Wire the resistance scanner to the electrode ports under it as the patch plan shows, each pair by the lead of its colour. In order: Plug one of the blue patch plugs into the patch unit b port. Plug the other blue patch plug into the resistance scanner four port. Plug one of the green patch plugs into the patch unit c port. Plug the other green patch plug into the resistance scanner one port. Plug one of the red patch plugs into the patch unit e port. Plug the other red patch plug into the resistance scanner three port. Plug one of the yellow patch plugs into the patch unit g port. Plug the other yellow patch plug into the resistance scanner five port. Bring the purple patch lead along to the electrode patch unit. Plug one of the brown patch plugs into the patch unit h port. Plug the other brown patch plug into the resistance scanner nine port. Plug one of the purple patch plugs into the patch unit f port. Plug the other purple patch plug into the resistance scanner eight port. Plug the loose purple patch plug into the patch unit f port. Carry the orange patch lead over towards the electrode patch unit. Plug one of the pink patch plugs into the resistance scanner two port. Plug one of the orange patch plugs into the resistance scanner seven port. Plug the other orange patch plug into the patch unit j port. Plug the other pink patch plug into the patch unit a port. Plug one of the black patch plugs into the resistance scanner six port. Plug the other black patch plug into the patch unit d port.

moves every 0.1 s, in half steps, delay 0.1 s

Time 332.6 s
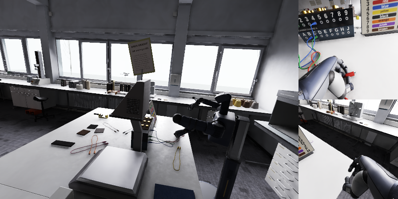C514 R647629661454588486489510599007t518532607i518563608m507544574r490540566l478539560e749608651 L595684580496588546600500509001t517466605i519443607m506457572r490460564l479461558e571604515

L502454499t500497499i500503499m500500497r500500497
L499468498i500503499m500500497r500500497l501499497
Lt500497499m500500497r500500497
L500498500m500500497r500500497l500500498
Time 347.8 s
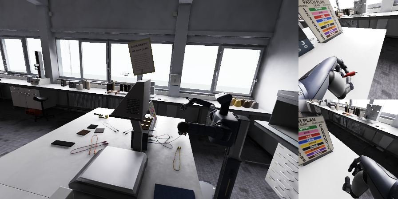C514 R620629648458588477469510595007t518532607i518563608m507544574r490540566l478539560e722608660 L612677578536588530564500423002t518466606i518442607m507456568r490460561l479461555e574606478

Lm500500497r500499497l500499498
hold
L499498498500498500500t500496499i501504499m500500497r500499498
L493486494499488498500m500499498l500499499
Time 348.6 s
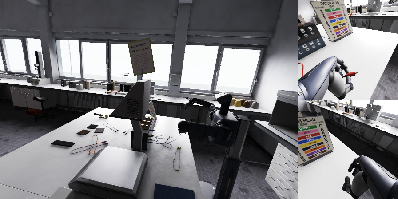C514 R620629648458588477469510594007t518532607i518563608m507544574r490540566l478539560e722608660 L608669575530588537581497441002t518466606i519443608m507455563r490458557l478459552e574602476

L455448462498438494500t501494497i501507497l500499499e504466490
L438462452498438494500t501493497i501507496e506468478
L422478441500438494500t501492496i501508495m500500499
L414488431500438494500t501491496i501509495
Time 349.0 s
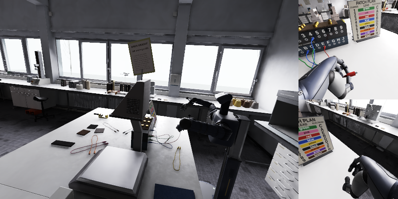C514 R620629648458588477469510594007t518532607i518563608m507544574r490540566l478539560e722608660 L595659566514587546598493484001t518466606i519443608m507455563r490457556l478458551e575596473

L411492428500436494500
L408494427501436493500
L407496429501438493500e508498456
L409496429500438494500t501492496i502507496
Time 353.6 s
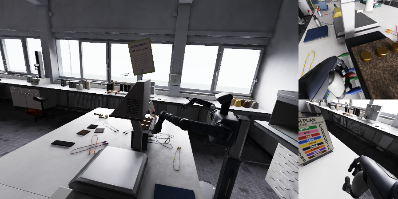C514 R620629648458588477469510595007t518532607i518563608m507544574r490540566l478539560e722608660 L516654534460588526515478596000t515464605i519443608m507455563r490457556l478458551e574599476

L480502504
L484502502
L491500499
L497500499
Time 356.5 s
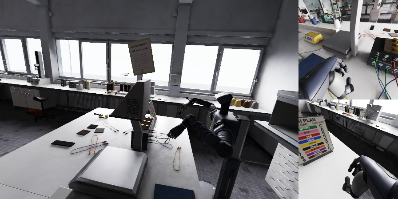C514 R620629648458588477469510594007t518532607i518563608m507544574r490540566l478539560e722608660 L552630483480588543582491557008t517469606i518437608m507456574r490460566l479461560e613602406

L500496485500518500500
hold
hold
hold
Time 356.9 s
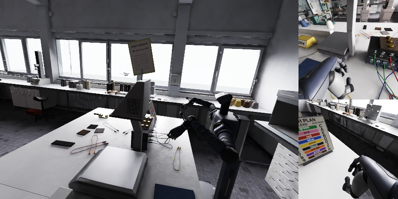C514 R620629648458588477469510595007t518532607i518563608m507544574r490540566l478539560e722608660 L553629481485588546588490547008t517469606i518437608m507456574r490460566l479461560e620609402

L500500500
hold
B500500503
B500500510
B500500520
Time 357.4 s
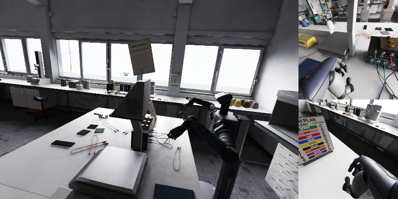C514 R619629648458588477468510594007t518532607i518563608m507544574r490540566l478539560e721608660 L553629480485588545587490547008t517469606i518437608m507456574r490460566l479461560e620608402

R499500498 L501500497 B500500531
L501500496 B500500541
B500500550
R498500499 B500500558
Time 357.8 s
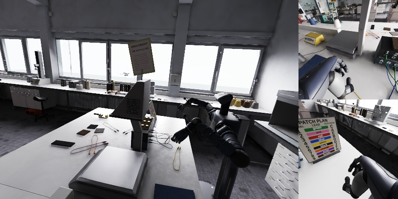C514 R606629639461588473459510591007t518532607i518563608m507544574r490540566l478539560e709608662 L558629466481588544582490556008t517469606i518437608m507456574r490460566l479461560e631609396

B500500564
R500500498 L502500498 B500500570
B500500574
B500500578
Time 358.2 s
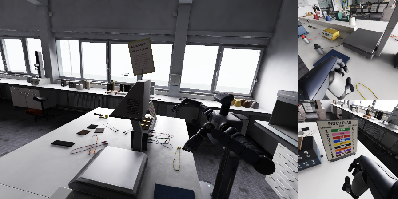C514 R584629620467588465441510581007t518532607i518563608m507544574r490540566l478539560e682607662 L572629440472588539569490572008t517469606i518437608m507456574r490460566l479461560e656609387

B500500579
R500498500 B500500579
B500500578
B500500575
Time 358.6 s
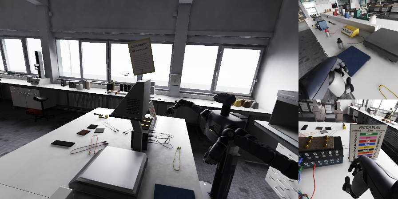C514 R566629595475588459426510567007t518532607i518563608m507544574r490540566l478539560e649607656 L592629416465588532553490584008t517469606i518437608m507456574r490460566l479461560e689609382

B500500571
B500500565
B500500558
B500500550
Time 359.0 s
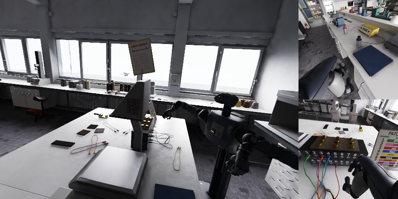C514 R553629562485588455412510547007t518532607i518563608m507544574r490540566l478539560e621607643 L620629395458588523531490594008t517469606i518437608m507456574r490460566l479461560e720609384

R501500503 L499500502 B500500541
B500500531
R501500503 L497500501 B500500521
B500500511
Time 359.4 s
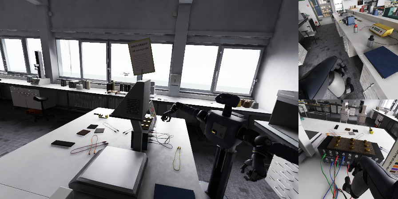C514 R549629546491588453407510537007t518532607i518563608m507544574r490540566l478539560e606607633 L635629388456588518520490597008t517469606i518437608m507456574r490460566l479461560e737609389

R500500504 L496500503
hold
hold
hold
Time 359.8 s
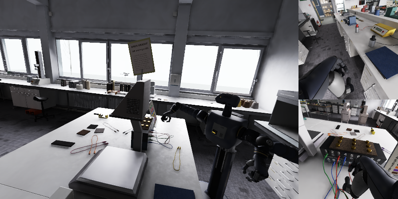C514 R549629545491588453407510536007t518532607i518563608m507544574r490540566l478539560e605608632 L636629387455588517519490598008t517469606i518437608m507456574r490460566l479461560e740608389

hold
R504502497502512501500
R506506497503528504500
R510510494504544505500
R514512492504554505500
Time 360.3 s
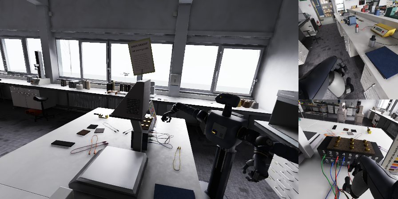C514 R550629545486588455411508545007t518532607i518563608m507544574r490540566l478539560e603606630 L636629388455588517519490598008t517469606i518437608m507456574r490460566l479461560e739608389

R516514488504558505500
R516514488506560506500e443428425
R514516487507560504500
R515516485505560503500
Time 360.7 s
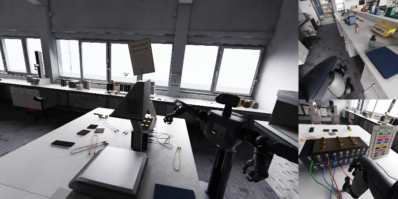C514 R552633543465588468437503578007t518532607i518563608m507544574r490540566l478539560e592593618 L636629387455588517519490598008t517469606i518437608m507456574r490460566l479461560e739608389

R521522479503560502500e455434395
R524526472502562501500e468422384
R526528469500562500500e481428382
R528530465500560500500e481460389
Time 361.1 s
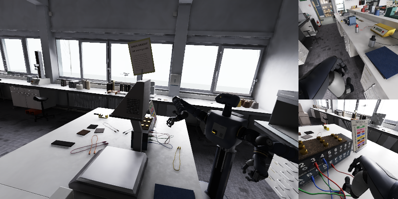C514 R556637540454588490478500598007t518532607i518563608m507544574r490540566l478539560e582578596 L636629388455588517519490598008t517469606i518437608m507456574r490460566l479461560e739608389

R527530464500560500500e484478397
R526532466498560499500e489486405
R526532466498560499500e488500418
R526532466498560499500
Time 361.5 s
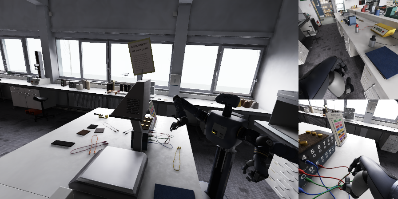C514 R562644533454588511523500597007t518532607i518563608m507544574r490540566l478539560e579571572 L636629387455588517519490598008t517469606i518437608m507456574r490460566l479461560e739608389

R526532466498560499500
R526534466498560499500
R526534466500560500500
R523532467500560500500
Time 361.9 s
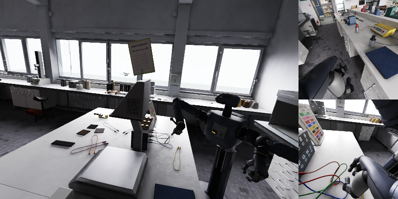C514 R568651526464588530564500577007t518532607i518563608m507544574r490540566l478539560e576576559 L636629387455588517519490598008t517469606i518437608m507456574r490460566l479461560e739608389

R521532470498560499500
R519534474498560499500
R514534478498558499500
R511534483497558501500
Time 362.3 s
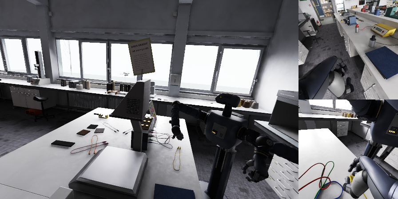C514 R574658520481588544592500540007t518532607i518563608m507544574r490540566l478539560e573584554 L636629387455588517519490598008t517469606i518437608m507456574r490460566l479461560e739608389

R507534488499560502500
R506534490500560500500e486540533
R505534491498560499500e486544545
R504532493498558499500e490542551
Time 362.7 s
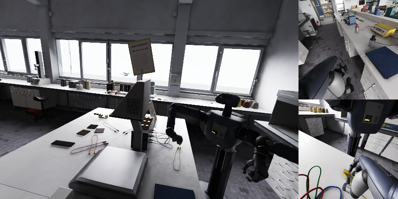C514 R576666516502588547600501496007t518532607i518563608m507544574r490540566l478539560e571591558 L636629387455588518519490598008t517469606i518437608m507456574r490460566l479461560e739608389

R503526495500546500500e493540546
R505518496499534502500e496528537
R504510497497518501500
hold
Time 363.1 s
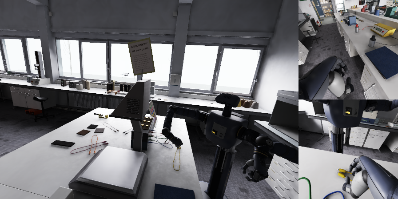C514 R578672515518588544592501461007t518532607i518563608m507544574r490540566l478539560e569599567 L636629387455588517519490598008t517469606i518437608m507456574r490460566l479461560e739608389

R500500500500500500500
hold
R499500502501500503500t500495500i500504500
R492506510505506512500t499488501i499512500
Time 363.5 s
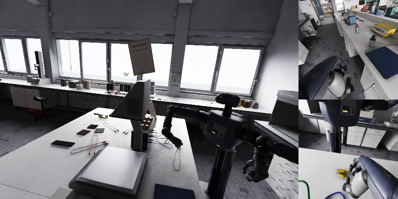C514 R578672515519588543591500458007t518532607i518563608m507544574r490540566l478539560e569599568 L636629387455588518519490598008t517469606i518437608m507456574r490460566l479461560e739608389

R489510517510512519500t497483505i497518506
R490506513507510516500t497487505
Rt498491504
Rt499495502
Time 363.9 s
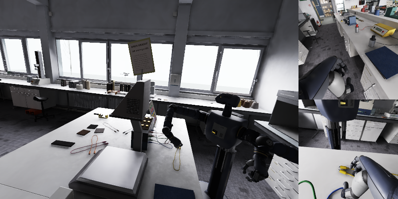C514 R576673517513588546588512453031t515516611i515580613m507544574r490540566l478539560e569597570 L636629387455588517519490598008t517469606i518437608m507456574r490460566l479461560e739608389

Ri500501500
Rt500499500
hold
hold
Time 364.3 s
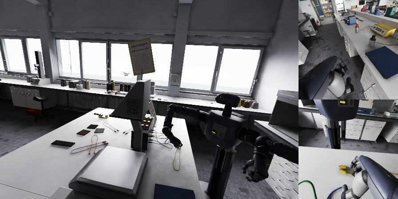C514 R576673517513588546588512453037t515511613i515582614m507544574r490540566l478539560e569597570 L636629387455588517519490598008t517469606i518437608m507456574r490460566l479461560e739608389

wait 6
R502524508e497524510
R506546515e495540513
R505544512
R500528504
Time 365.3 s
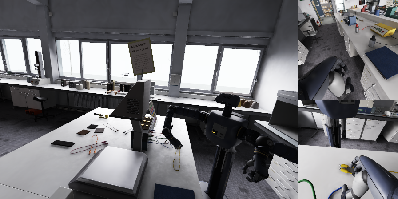C514 R576678519513588546588512453037t515511612i515582614m507544574r490540566l478539560e569601572 L637629387455588518519490598008t517469606i518437608m507456574r490460566l479461560e739608389

R500516500
R501510498
R506506497
R513502498
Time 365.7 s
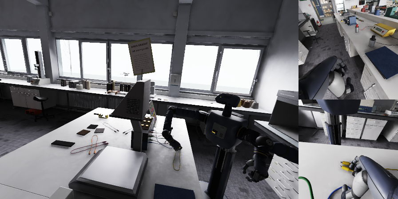C514 R576683519513588546588512453037t515511612i515582613m507544574r490540566l478539560e569604572 L636629387455588518519490598008t517469606i518437608m507456574r490460566l479461560e739608389

R521502496
R527502492
R530502491i500503501
R530502491
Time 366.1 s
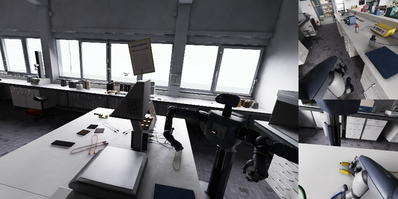C514 R580683518513588546588512453036t515511612i515580613m507544574r490540566l478539560e569603571 L636629387455588517519490598008t517469606i518437608m507456574r490460566l479461560e739608389

R530500491
R530500491i499504501
R524502493
R518500496i499504501
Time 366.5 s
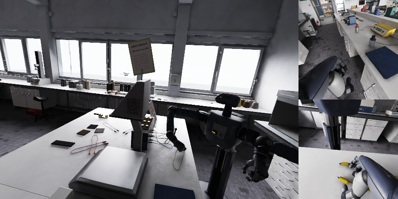C514 R587683516513588546588512453036t515511612i516581613m507544574r490540566l478539560e569603571 L636629387455588517519490598008t517469606i518437608m507456574r490460566l479461560e739608389

R510494499
R503486499502500501500
R500474500i500501500
R500466500i500498499
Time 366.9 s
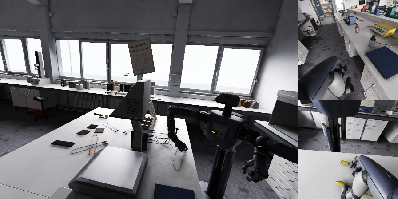C514 R589681516512588547588512454038t515511612i515585614m507544574r490540566l478539560e569602571 L636629387455588517519490598008t517469606i518437608m507456574r490460566l479461560e739608389

R502476501
R500492500
hold
hold
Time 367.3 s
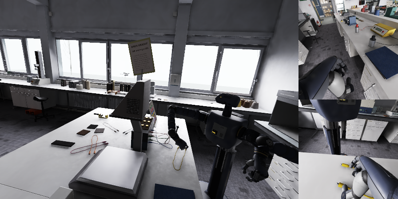C514 R589677516512588547588513454037t515511612i515583613m507544574r490540566l478539560e569600572 L637629387455588517519490598008t517469606i518437608m507456574r490460566l479461560e739608389

Rt501504495i501495494
Rt502512494i502488494
Ri502488496
Rt501510498i501490499
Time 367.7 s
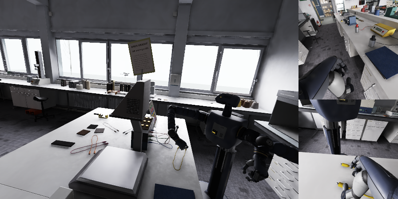C514 R589677516512588547588512454029t516516609i516577608m507544574r490540566l478539560e569600572 L636629387455588517519490598008t517469606i518437608m507456574r490460566l479461560e739608389

Rt501507499
R496498500t500501500i500499500
R474490497497500494500t500503498i501493497m500500498r500500498l501501498
R451482493493500487500t500499500i500498500m500500501r501500500l501500500
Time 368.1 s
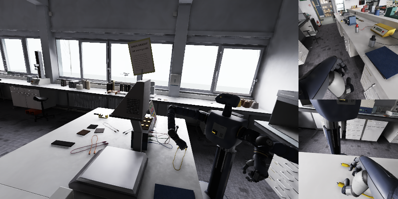C514 R589677516512588547588512454014t517527606i517567608m507544574r490540566l478539560e569600572 L636629387455588517519490598008t517469606i518437608m507456574r490460566l479461560e739608389

R439480494493500484500t500501500m500500501r500500501
R444482494493500487500t501507498i501494498m500500499r500500499l500500499
R465488497495500493500t501502500i500501500m499500500r499500500l500501500
Ri500502501
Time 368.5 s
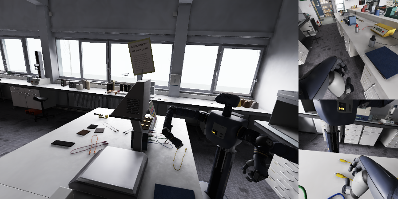C514 R577673514521588542588501453010t517528606i518564607m507544574r490540566l479539559e569603570 L636629387455588517519490598008t517469606i518437608m507456574r490460566l479461560e739608389

Ri499504502m500500501r500500501l500500501
hold
R503504502
R521528512500496500500
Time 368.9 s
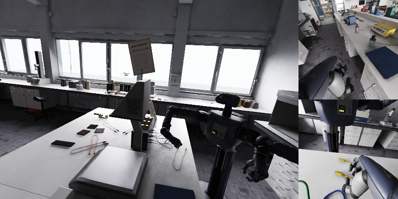C514 R576672514522588541588500453011t518529606i517565608m506544574r490540566l479539560e569603570 L637629387455588517519490598008t517469606i518437608m507456574r490460566l479461560e739608389

R539552524500494500500
R533552523
R516540516
R505530507500500500500
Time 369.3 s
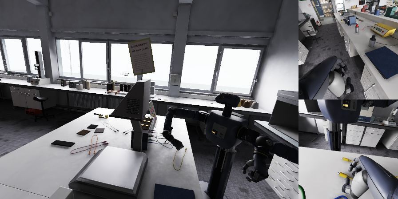C514 R582681517521588542590500456011t518529606i517565608m506544574r490540566l479539560e568606572 L636629387455588518519490598008t517469606i518437608m507456574r490460566l479461560e739608389

R501520503
R498512499
R500506500
hold
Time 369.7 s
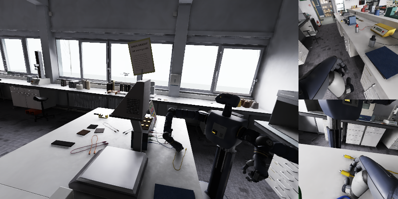C514 R582685519521588542590500456011t518529606i517565608m506544574r490540566l479539560e568609572 L636629387455588517519490598008t517469606i518437608m507456574r490460566l479461560e739608389

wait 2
Rt500505500i501496500
hold
Ri500495500
Ri500495500
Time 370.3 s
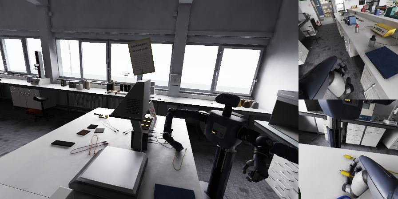C514 R582686518521588542590500456006t518532606i518562607m506544574r490540566l479539560e568609572 L636629387455588517519490598008t517469606i518437608m507456574r490460566l479461560e739608389

hold
Rt499502500
Rt499500499i500499499
R500500500t500503498i501496498m500500498r500500498l500500498
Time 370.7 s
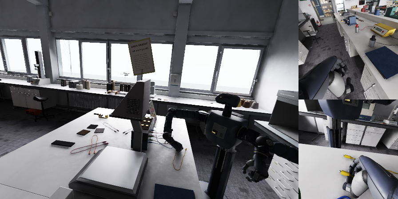C514 R583686518521588542590500456003t518534606i518559608m506544574r490540566l479539560e568609572 L637629387455588517519490598008t517469606i518437608m507456574r490460566l479461560e739608389

R500490500t501507496i502492496m500500497r500500497l501500497
R500478500t501506497i501494497m500500497r500500497
R500462500t500504499i500496499m500500497r500500497l501501497e503472504
R500454500t500502500i500497499m500500497r500500497e503470506
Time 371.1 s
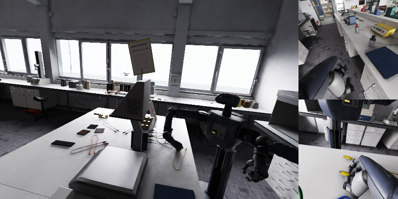C514 R582683518521588542590500456001t518535605i519557607m506544571r490540563l479539557e568607573 L636629387455588517519490598008t517469606i518437608m507456574r490460566l479461560e739608389

R500468500m500500497r500500497l500500498
R500488500t501503499m500500497r500500497l500500498
Rt501504498i501495498m500500497l500500498
hold
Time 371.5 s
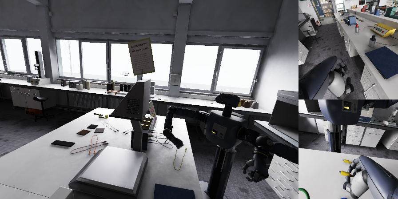C514 R582677519521588542590500456001t518534606i518558608m507544567r490540560l479540554e569603574 L637629387455588517519490598008t517469606i518437608m507456574r490460566l479461560e739609389

Rm500501498r500501498l500501498
R502498501500498500500
R499482506500486500500
R493464512502472501500m500500499r500502499
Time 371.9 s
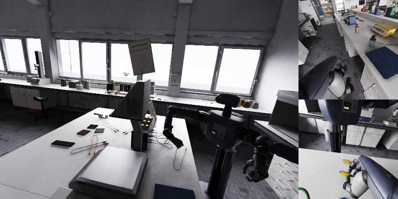C514 R582677518521588542590500456002t518534606i519557608m507544565r490540558l478541552e569603574 L636629387455588517519490598008t517469606i518437608m507456574r490460566l479461560e739609389

R488444521501458503500
R486430529501446503500l500501500
R481436542501438503500
R476454555501438503500t501505498i501494497
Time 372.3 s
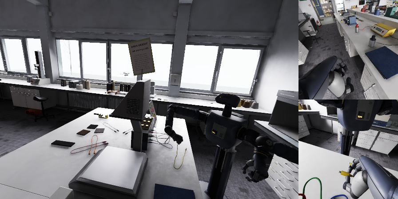C514 R580666523506588546599502485002t518534606i519557608m507545564r490542557l478541551e570597572 L636629387455588518519490598008t517469606i518437608m507456574r490460566l479461560e739609389

R467474571501438503500t501506498m500501499
R461490583501438503500t500507497i501493496r499501499l500500499
R459498591501438503500t500508497i501492496e513490555
R459500591499438502500t501509496i502491495e518490563
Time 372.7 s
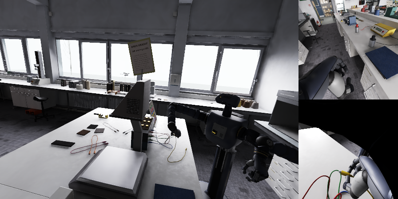C514 R572659537482589543595504531002t518534606i518557608m507545563r490543556l478542551e571593578 L636629387455588518519490598008t517469606i518437608m507456574r490460566l479461560e739609389

R460502590499438502500
R459506587499438502500t502510495
R459522578499438502500t501510496
R460540567497438501500
